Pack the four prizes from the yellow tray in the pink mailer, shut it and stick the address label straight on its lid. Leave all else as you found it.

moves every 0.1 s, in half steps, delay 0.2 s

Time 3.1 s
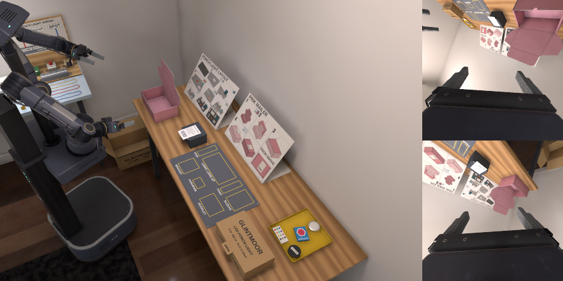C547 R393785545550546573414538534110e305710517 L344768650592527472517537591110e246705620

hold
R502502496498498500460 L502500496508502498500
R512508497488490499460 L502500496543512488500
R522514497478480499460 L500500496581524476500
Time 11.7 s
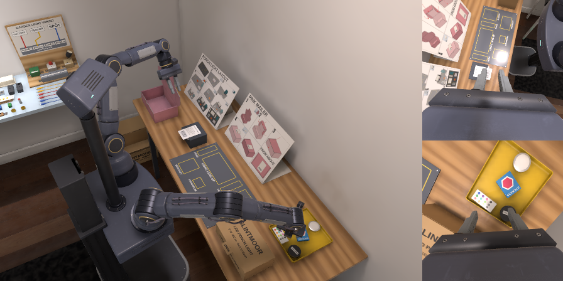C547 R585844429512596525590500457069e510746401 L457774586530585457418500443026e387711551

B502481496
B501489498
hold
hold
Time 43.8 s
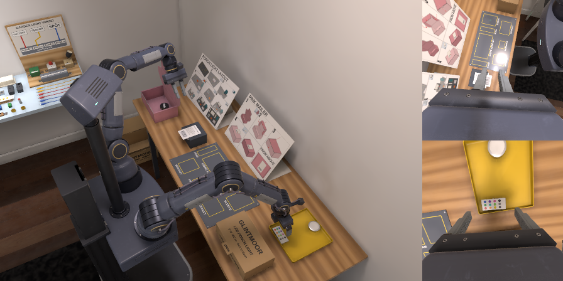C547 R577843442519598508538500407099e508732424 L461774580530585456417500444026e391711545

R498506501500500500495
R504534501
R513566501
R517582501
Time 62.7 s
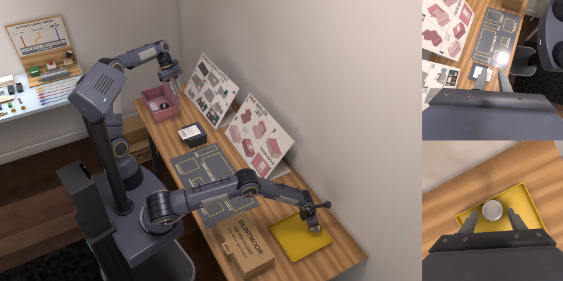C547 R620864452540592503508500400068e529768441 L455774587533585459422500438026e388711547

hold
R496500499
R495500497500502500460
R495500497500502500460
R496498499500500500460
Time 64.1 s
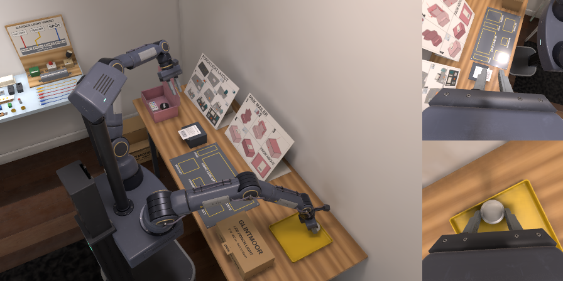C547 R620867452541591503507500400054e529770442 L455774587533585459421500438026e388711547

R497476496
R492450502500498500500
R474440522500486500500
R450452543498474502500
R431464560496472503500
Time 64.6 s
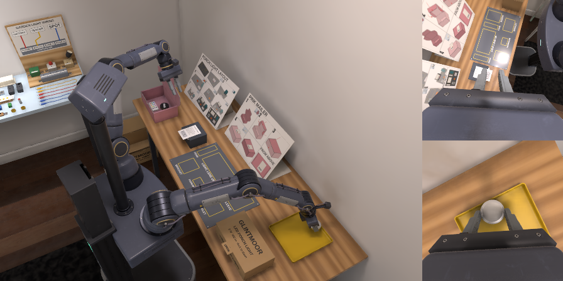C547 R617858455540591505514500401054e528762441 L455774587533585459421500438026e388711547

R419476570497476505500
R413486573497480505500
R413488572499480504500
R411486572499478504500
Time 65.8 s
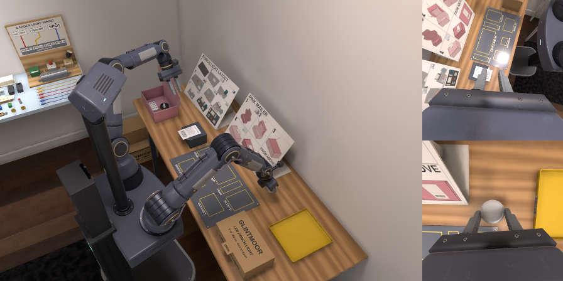C547 R567848499530594518557498418054e505732459 L455774587533585459421500438026e388711547

R410488566500480502500
R410488568498480502500
R410486566500478502500
R410486566500478502500
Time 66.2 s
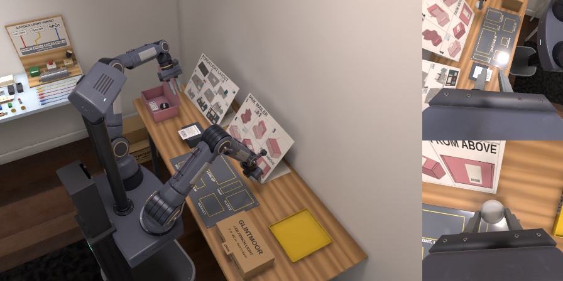C547 R546845515525594522570498428054e496727466 L455774587533585459421500438026e388711547

R409486564500480500500
R407488565500480500500
R407488565502480500500
R409486564502480502500
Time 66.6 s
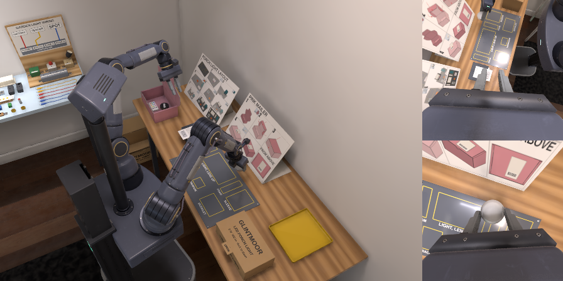C547 R527842529521594526580499440054e486725472 L455774588533585459421500438026e388711547

R407486565502478500500
R409486562502480500500
R407488563502480500500
R407486563502480500500
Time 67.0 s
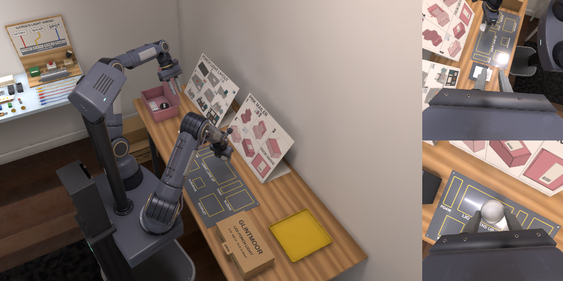C547 R510839541518594529587499451054e476723477 L455774588533585459421500438026e388711547

R414488557502480500500
R444492534502488500500
hold
hold
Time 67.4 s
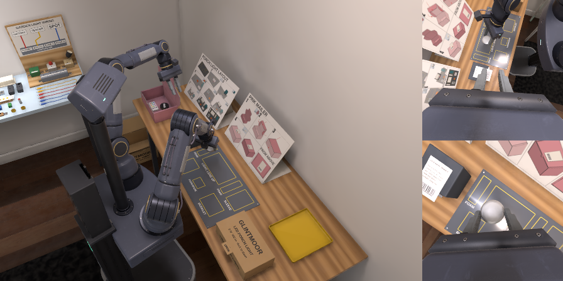C547 R494837553514594532592499462054e467724482 L455774588533585459421500438026e388711547

hold
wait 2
R501500496
R503500495
hold
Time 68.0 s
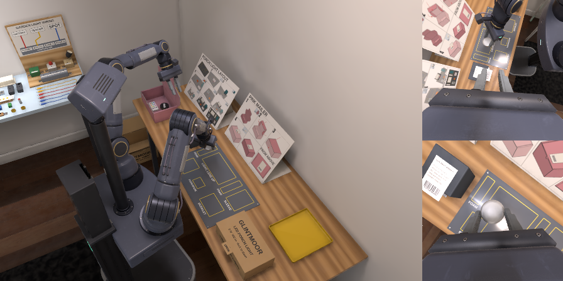C547 R494837553514594533592500462054e468724482 L455774588533585459421500438026e388711547

hold
hold
B500502499
B499507498
B498514497
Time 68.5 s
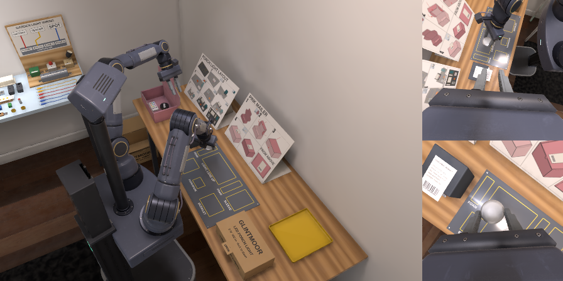C547 R494837553514594533592500462054e468724482 L455774588533585459421500438026e388711548

B497522496
B497530494
B496537493
B495543492
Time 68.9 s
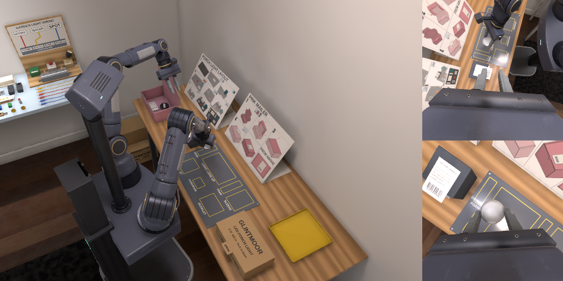C547 R490837557514594533592500461054e462724487 L451774592533585458421500439026e383711554

B495550490
B494555489
B494561488
B493563488
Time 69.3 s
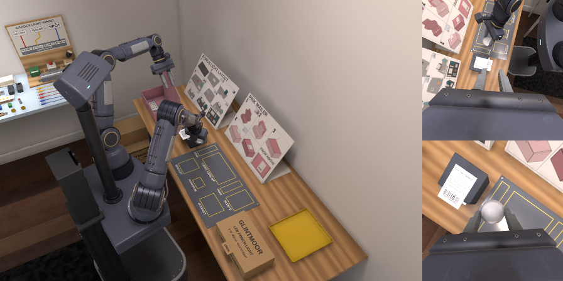C547 R478837570515594532591500458054e449724500 L440774607531585457419500441026e371711570

B493568487
B493570486
B493572486
B492573486
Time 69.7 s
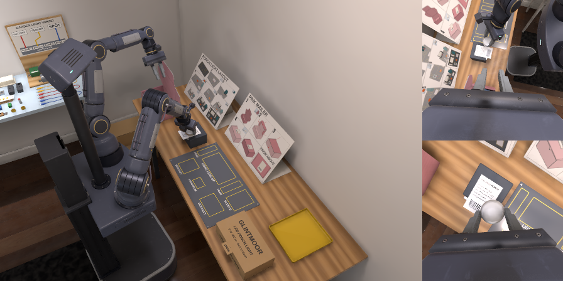C547 R463837588516594531589500455054e431724519 L426774626530585456417500445026e356711592

B492574486
B492574486
B493572486
B493568486
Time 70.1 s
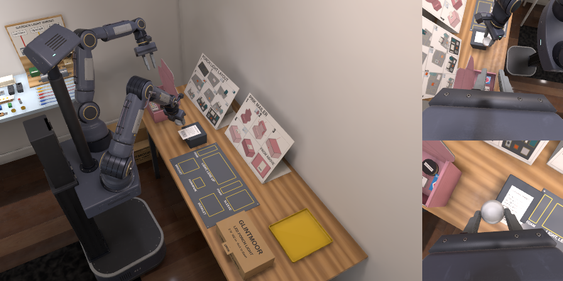C547 R447837609518594531587500451054e412724541 L412774648528585455415500448026e340711616

B493564487
B493562488
B494555489
B495550490
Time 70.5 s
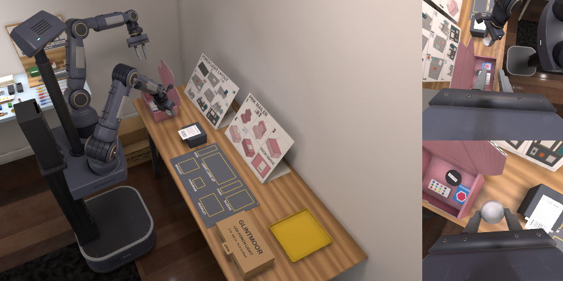C547 R434837626519594530585499448054e397724561 L400774666527585454413501451026e328711639

B495544492
B496538493
B496532494
B497524495
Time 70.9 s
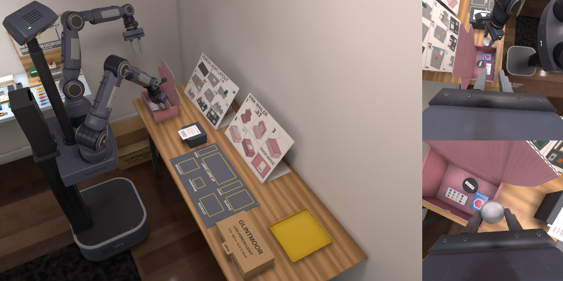C547 R424837641520594529584499445054e387724575 L392774682525585453411500454026e320711655

B498516497
B500508498
hold
R499500498
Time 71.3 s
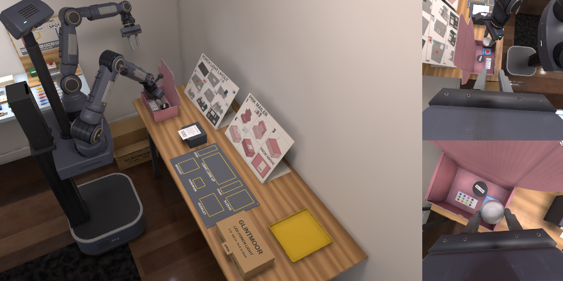C547 R421837646520594529583499445054e383724580 L389774687524585453411500454026e316711661

hold
hold
hold
hold
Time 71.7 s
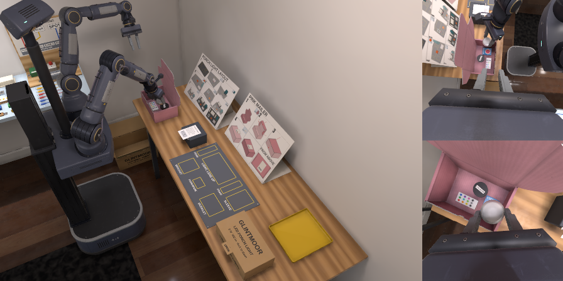C547 R421837646520594529583500445054e382724581 L389774687524585453411500455026e316711661

hold
E509500
E532503
E566506
E599509
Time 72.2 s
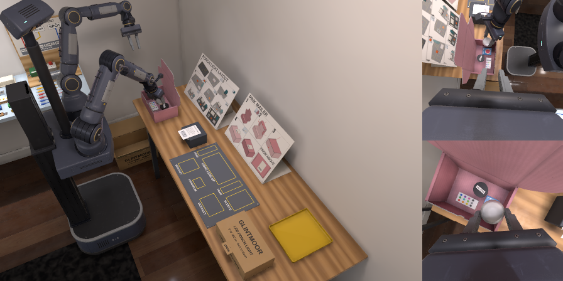C547 R421837646520594529583499445054e382724581 L389774688524585453411500455026e316711661

E625511
E638512
E635512
E617511
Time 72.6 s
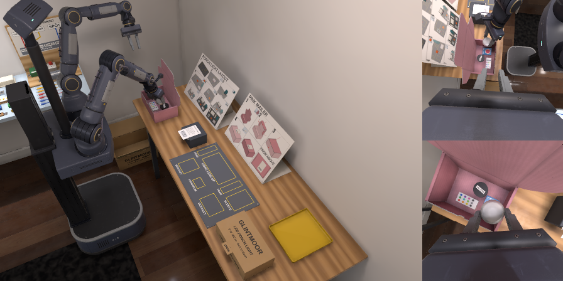C547 R421837646520594529583499445054e382724581 L389774687524585453411500455026e316711661

E587508
E551505
hold
hold
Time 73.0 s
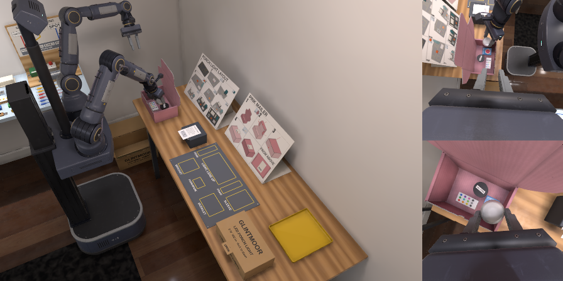C547 R421837646520594529583499445054e382724581 L389774687524585453411500455026e316711661

hold
hold
hold
hold
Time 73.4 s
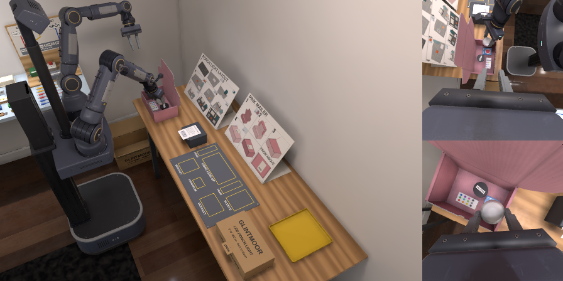C547 R421837646520594529583499445054e382724581 L389774687524585453411500455026e316711661

R489502540500490500500
R479506583500482500500
R475508605500478500500
R475508602500476500500
R478510597502474501500
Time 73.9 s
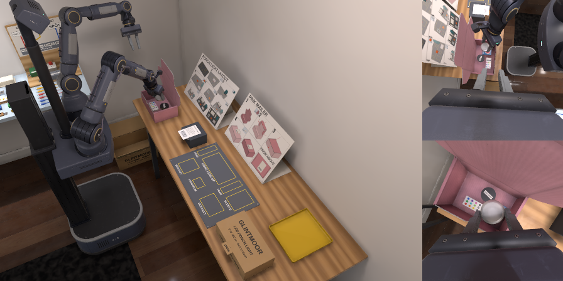C547 R417838663516594531589499455054e383731587 L389774688524585453411500455026e316711661

R480520589502476501500
R486550564500486500500
R493582538500494500500
R495596523
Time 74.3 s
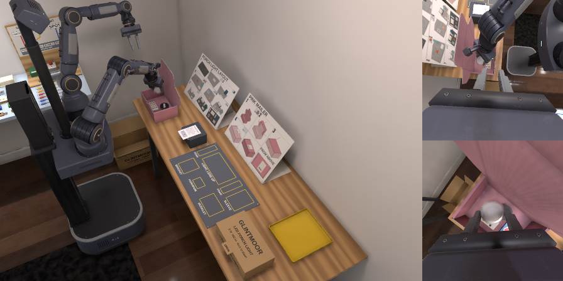C547 R414846680511594532595500468054e385745597 L389774688524585453411500455026e316711661

R497592517
R497574508
R500560500501500498510
R499530497501500498509
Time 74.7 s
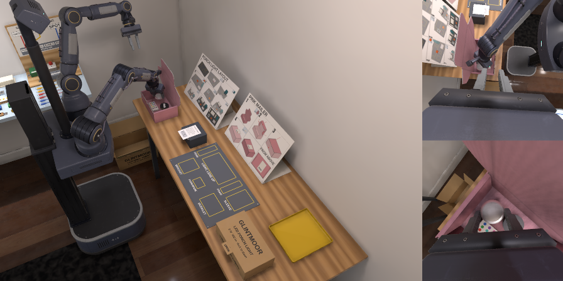C547 R414864684511594532595500469054e386761603 L389774688524585453411500455026e316711661

R498512496
R499498497502500501500
hold
hold
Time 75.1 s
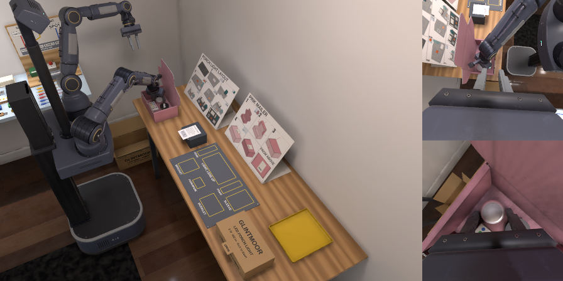C547 R414867684511594532595500469063e386764604 L389774687524585453411500455026e316711661

R498498496
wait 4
R498498496
hold
hold
hold
R499472497 L508516510
R498446492500500500463 L518532520
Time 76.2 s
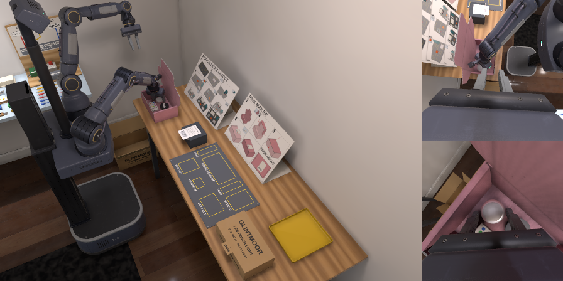C547 R414867684511594533595500469063e387764604 L389774687524585453411500455026e316711661

R496426472501492498500 L523542528499500502500
R494424445502482497500 L523540528
R501428426502478497500 L524540526
R509436414500478500500 L524540526
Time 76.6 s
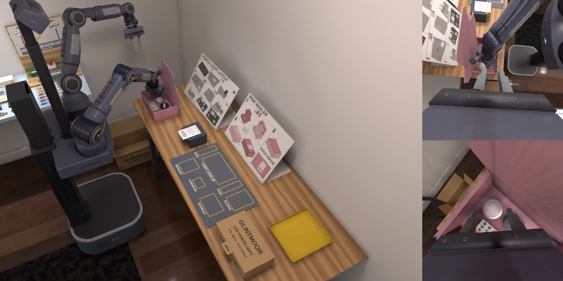C547 R413855680510594534596500473058e388750598 L393781693523585452411499455026e323715666

R517440412499478502500 L524540526
R525438414497478501500 L522540525
R533436417497478501500 L521540527
R537436422499476502500 L521540527
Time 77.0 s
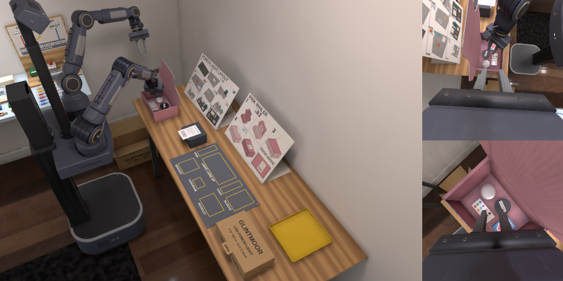C547 R416842663505593535599499488026e395734581 L398789699523585452411499455026e330722672

R546434425499474502500 L522542525
R553434429499474502500 L522542525
R557436439499474502500 L522542525
R562436445497474501500 L520542524
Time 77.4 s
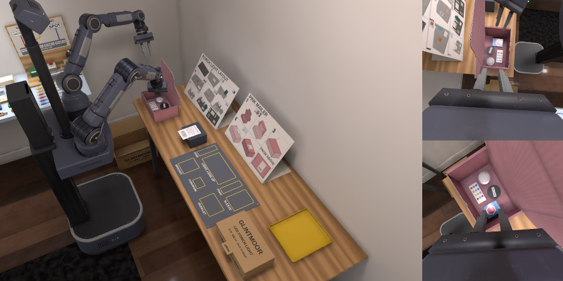C547 R426826646498594535600499508026e404727562 L404799706523585452411499455026e337730677

R568438450497472501500 L520542524
R573448458497472501500 L520542524501500498500
R581474475500468500500 L519542523
R583498488500466500500 L518542520
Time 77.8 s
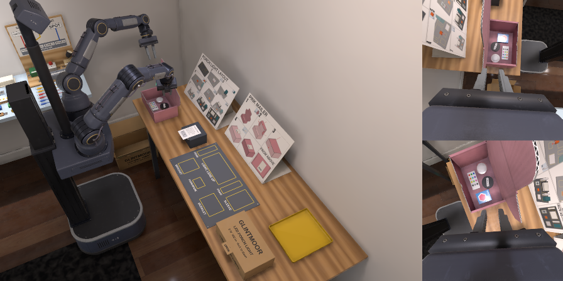C547 R440813636490594532596500528026e410728552 L409808712524585452411500455026e343740682

R555514499500476500500 L513532513
R525512501 L506518506
R504506500501498498500 L500506500
hold
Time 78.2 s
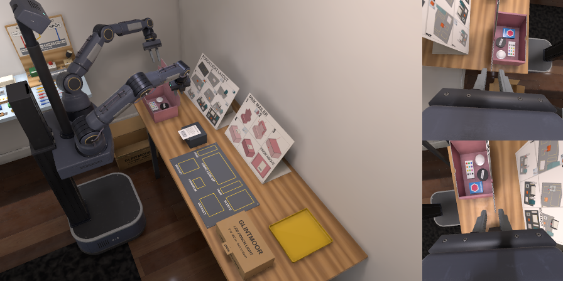C547 R452814635485594530590500544026e417737554 L412815716524585452411500455026e346748685

hold
L499498494
hold
hold
hold
